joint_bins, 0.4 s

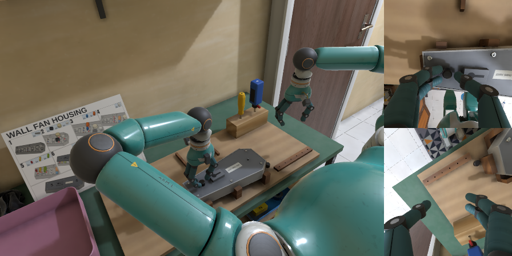R joints 129 96 -85 122 111 -92 -10, 415 -291 173, 0 0 -100, 45 89 0, 66, tips 0 -42 145, 12 41 146, -12 41 146. L joints 140 65 -102 121 -70 73 -13, 418 119 112, -1 2 -100, -1 -100 -2, 21, tips 0 20 145, 12 -18 146, -12 -18 147. Torso joints 381. Base. Camera -51 397 736, 70 -38 -60, -53 -85 -7

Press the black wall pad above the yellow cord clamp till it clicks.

128 128 128 128 128 128 128 133 128 128 128 128 128 128 128 128 128 129 145 130 134 129 132 119 44 128 128 128 128 128 128 128 128 128 128 128 128 128
